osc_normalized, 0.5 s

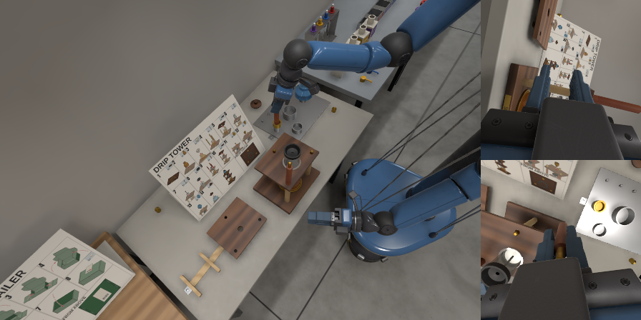R 644 0 293, 26 0 -96, -1 -100 0, 18. L 497 315 100, 99 0 -13, 13 0 99, 30. Base. Camera 587 598 988, 18 -47 -86, -98 -15 -12

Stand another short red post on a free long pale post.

[-0.006, 0.591, 0.123, 0.000, 0.000, 0.000, 1.00, 0.000, 0.000, 0.000, 0.000, 0.000, 0.000, 0.37, 0.000, 0.000, 0.000]
